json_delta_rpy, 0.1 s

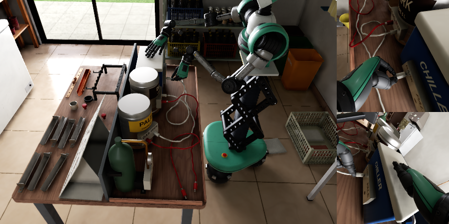R 603 -58 180, 13 18 -97, 52 83 23, 30, tips 55 104 74, 26 143 97, 4 154 101, -18 144 98, -40 122 85. L 507 48 88, 54 -35 -77, 4 -90 44, 0, tips 15 -40 124, 18 -58 126, 7 -44 64, -10 -42 57, -22 -42 52. Base. Camera 477 1453 1080, 3 -73 -68, -100 -4 0

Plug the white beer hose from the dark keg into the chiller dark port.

{"right": {"grip": 0.15, "ring": {"ring_x": 0.0, "ring_y": 1.1, "ring_z": -2.1}}, "left": {"position": {"x": 0.5, "y": 0.7, "z": 0.0}, "rotation": {"roll": -0.1, "pitch": 0.1, "yaw": -0.6}, "thumb": {"thumb_x": 0.4, "thumb_y": -1.4, "thumb_z": -0.2}, "index": {"index_x": 0.4, "index_y": 2.3, "index_z": -1.3}}}
